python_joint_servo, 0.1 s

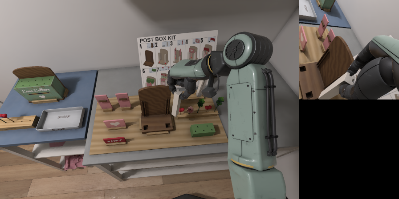R joints 16 11 114 27 -96 -36, 577 -31 1069, 0 2 -100, 87 50 1, 6, tips 20 39 148, 21 74 149, 8 54 76, -14 52 67. Torso joints 815. Base. Camera 283 143 1506, 56 -12 -82, -28 -96 -5
arm.servo_j([0.280, 0.187, 1.982, 0.470, -1.676, -0.625])
arm.gripper.move(0.006)
arm.move_thumb(0.020, 0.039, 0.148)
arm.move_index(0.021, 0.074, 0.149)
arm.move_middle(0.008, 0.054, 0.076)
arm.move_ring(-0.014, 0.052, 0.067)
torso.move(0.815)
base.move(0.000, 0.000, 0.000)

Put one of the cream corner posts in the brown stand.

arm.servo_j([0.281, 0.208, 1.933, 0.549, -1.721, -0.758])
arm.gripper.move(0.000)
arm.move_thumb(0.021, 0.052, 0.144)
arm.move_index(0.023, 0.062, 0.145)
arm.move_middle(0.008, 0.053, 0.077)
arm.move_ring(-0.013, 0.051, 0.068)
